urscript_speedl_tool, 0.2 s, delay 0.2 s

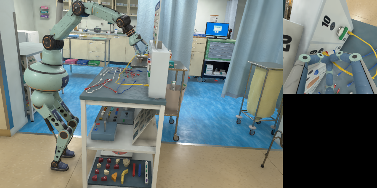R 33 220 1450, 59 80 -5, -80 59 7, 2, tips 0 -6 131, 10 1 133, -10 4 135. Base. Camera 1336, 2 33 94, 100 -7 0

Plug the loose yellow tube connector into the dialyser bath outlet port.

speedl(in_tool([-0.016, 0.007, 0.029, -0.08, 0.02, -0.01]), a=5)
rq_move(255)
set_thumb([0.000, 0.000, 0.000])
set_index([0.000, 0.000, 0.000])
set_middle([0.000, 0.000, 0.000])
set_base([0.000, 0.000, 0.00])
